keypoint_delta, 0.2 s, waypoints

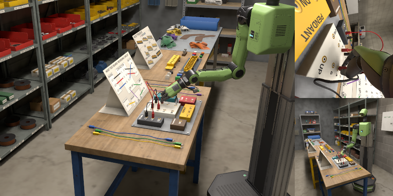R 104 816 1862, -57 72 40, -60 -3 -80, 0, tips 13 38 123, 16 59 125, 6 45 62, -10 43 56. Base. Camera 1676, 0 40 92, 100 -1 0

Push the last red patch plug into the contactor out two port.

R499504502503502502503503503t506529486i506469485m500500500r500500501 B500500500
